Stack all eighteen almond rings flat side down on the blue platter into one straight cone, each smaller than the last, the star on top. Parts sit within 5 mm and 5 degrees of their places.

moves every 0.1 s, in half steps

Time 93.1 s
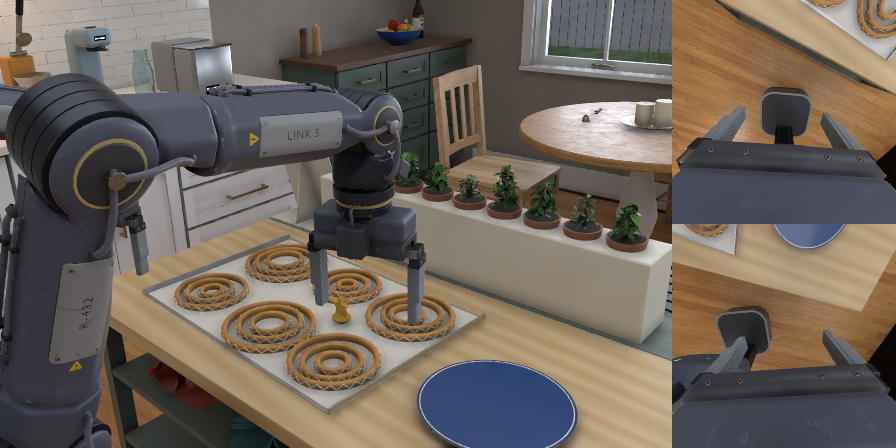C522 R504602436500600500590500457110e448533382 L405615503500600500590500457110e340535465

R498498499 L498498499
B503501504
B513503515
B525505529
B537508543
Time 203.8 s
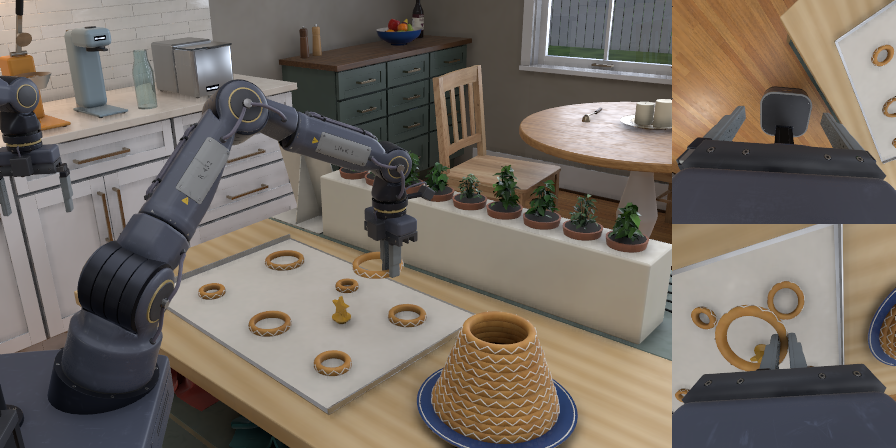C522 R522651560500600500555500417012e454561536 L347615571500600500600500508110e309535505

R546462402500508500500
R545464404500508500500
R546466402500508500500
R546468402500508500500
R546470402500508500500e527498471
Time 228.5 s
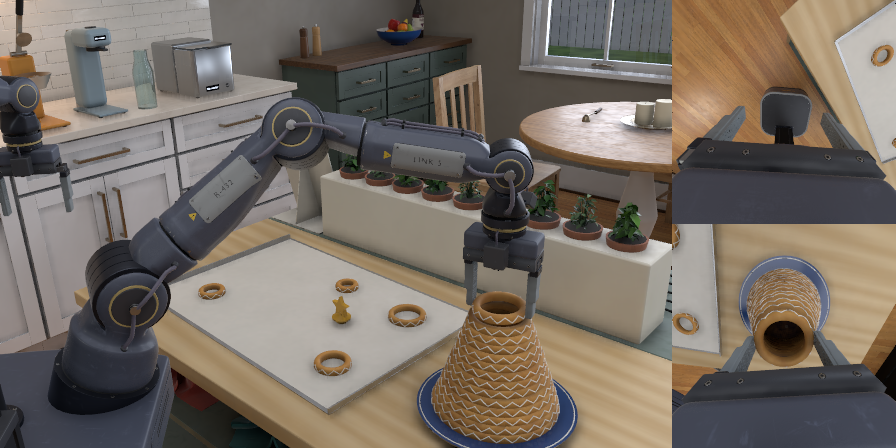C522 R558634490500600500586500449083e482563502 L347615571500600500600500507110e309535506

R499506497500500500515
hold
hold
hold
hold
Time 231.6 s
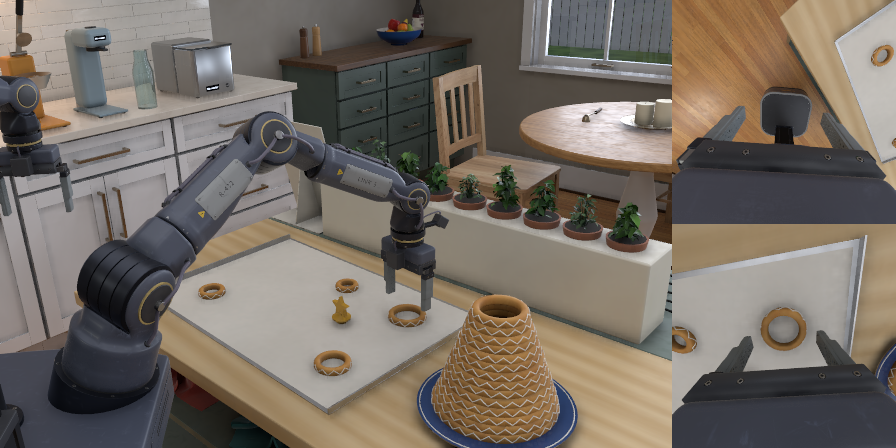C522 R529670567500600500563501422092e465576539 L347615571500600500600500507110e309535505

R498506499
hold
hold
R497514496
R496530495e501520512
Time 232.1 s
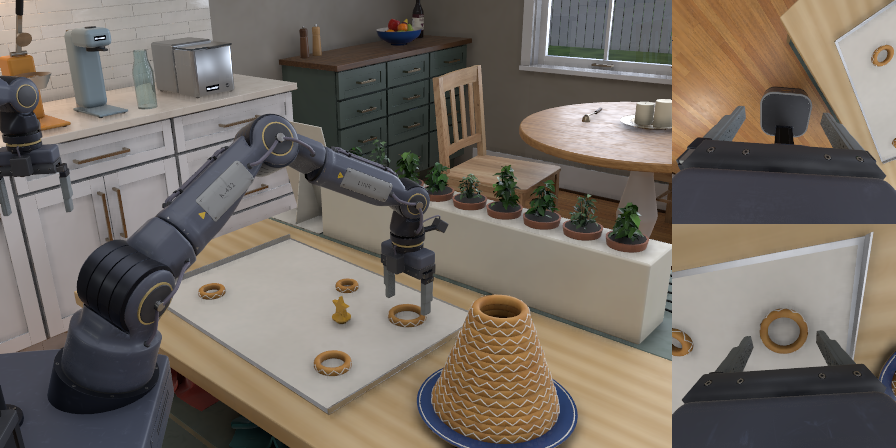C522 R529673567500600500563501423092e465577539 L347615571500600500600500508110e309535506

R497532496
R498526499
R498518499
R498512499
hold
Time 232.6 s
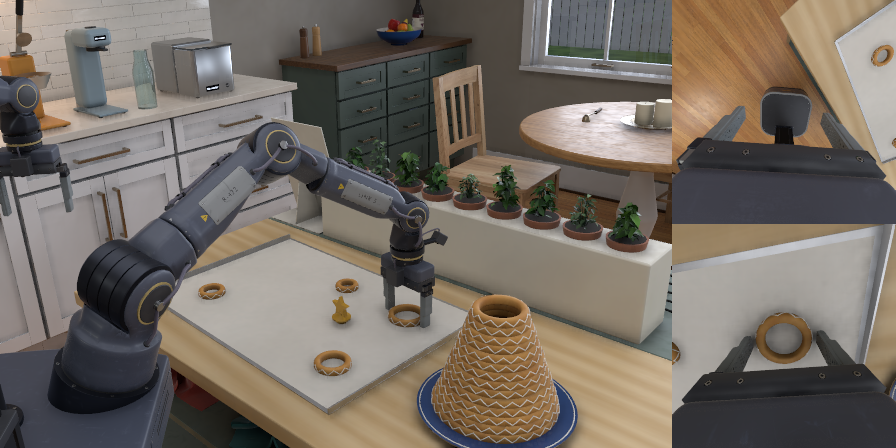C522 R529680567500600500563501423092e466581541 L347615571500600500600500508110e309534506

hold
R499496497500500500460
R499498497500500500460
R499498497501500498460
hold
R496496498500500500460
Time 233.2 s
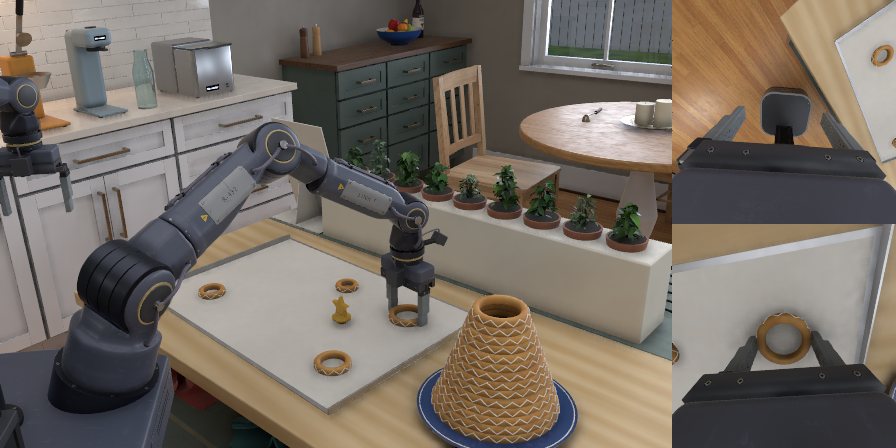C522 R529680567500600501563500423075e466581541 L347615571500600500600500508110e309534506

R496498498500500500490
R498498499500500500490
R498496499500500500490
R499498497500500500490
hold
hold
R498496499
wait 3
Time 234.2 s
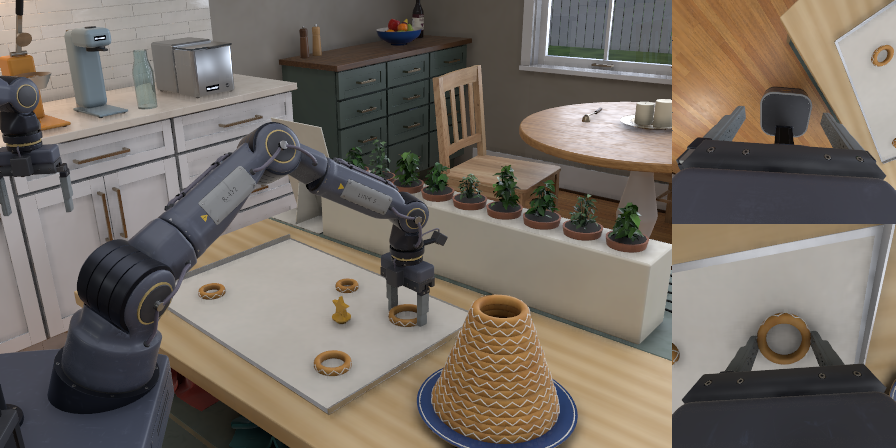C522 R529680567500600500563500423074e466581541 L347615571500600500600500508110e309534506

R498480499
R499462497
R499444493
R501432485
R508420472
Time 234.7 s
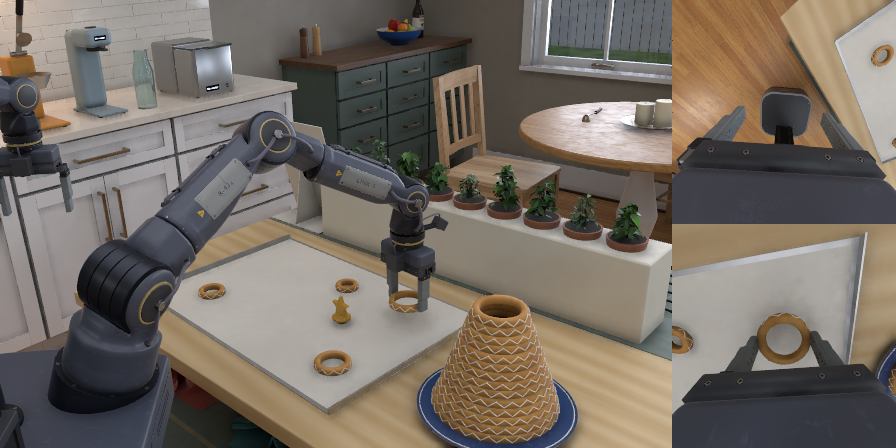C522 R529669566500600501563500423074e464574539 L347615571500600500600500508110e309534506

R514414457
R518416444
R524420434
R526428426
R525436423e506474467
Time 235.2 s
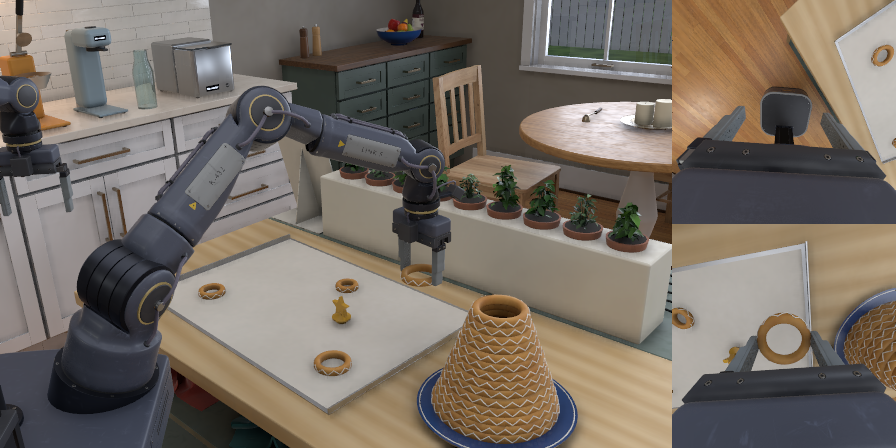C522 R535648551500600501563501423074e465562528 L347615571500600500600500508110e309534506

R528440418
R528446418
R533448413
R531452412
R533456409
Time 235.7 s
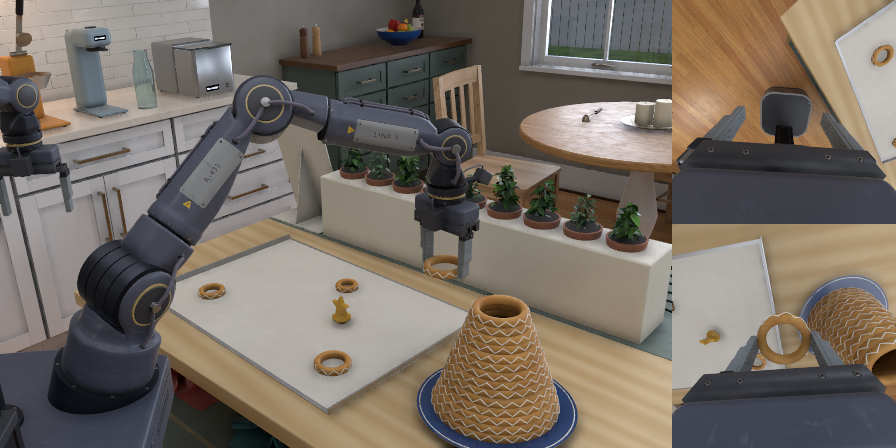C522 R543634528500600501563501423074e468557518 L347615571500600500600500508110e309535506

R534458407
R531464408
R531468408
R531476412
R530482414
